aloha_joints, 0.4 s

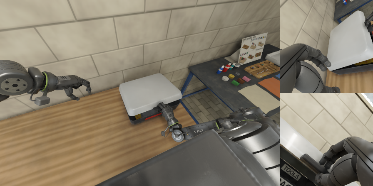R joints 11 62 -82 104 -84 -78 137, 395 -283 180, 86 0 -52, 52 1 86, 16, tips 13 25 105, 20 53 105, 6 53 105, -8 34 55, -18 33 50. L joints 99 56 -96 121 92 -48 6, 459 97 433, 3 -6 -100, -50 86 -7, 40, tips 13 -13 104, 20 -65 105, 6 -65 105, -8 -33 55, -18 -33 50. Torso joints 936. Base. Head -22 52. Camera 123 -29 780, 57 -23 -79, -37 -93 0
[1.734, 0.982, -1.673, 2.116, 1.599, -0.837, 0.108, 0.49, 0.013, -0.013, 0.104, 0.020, -0.065, 0.105, 0.006, -0.065, 0.105, -0.008, -0.033, 0.055, -0.018, -0.033, 0.050, 0.201, 1.080, -1.436, 1.815, -1.471, -1.368, 2.386, 0.20, 0.013, 0.025, 0.105, 0.020, 0.053, 0.105, 0.006, 0.053, 0.105, -0.008, 0.034, 0.055, -0.018, 0.033, 0.050, 0.936, 0.000, 0.000, 0.000, -0.384, 0.907]

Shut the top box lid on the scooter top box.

[1.732, 0.982, -1.674, 2.116, 1.597, -0.836, 0.108, 0.50, 0.013, -0.013, 0.104, 0.020, -0.065, 0.105, 0.006, -0.065, 0.105, -0.008, -0.034, 0.055, -0.017, -0.033, 0.050, 0.078, 0.953, -1.311, 1.608, -1.599, -1.358, 2.489, 0.00, 0.013, 0.029, 0.104, 0.020, 0.052, 0.105, 0.006, 0.053, 0.105, -0.008, 0.034, 0.055, -0.018, 0.033, 0.050, 0.937, 0.000, 0.000, 0.000, -0.383, 0.905]
